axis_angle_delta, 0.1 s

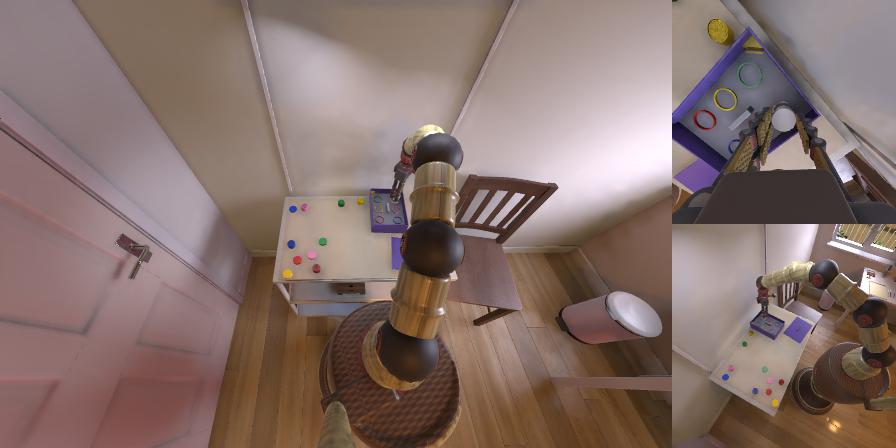R 634 -423 102, 0 0 -100, 45 -89 -1, 38. Base. Camera 46 158 951, 52 -22 -83, -38 -92 0

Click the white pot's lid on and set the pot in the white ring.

position: 0.0 0.0 -0.3; rotation: -0.31 -0.87 -0.37 0.1; gripper: 0.0
base: 0.0 0.0 0.0
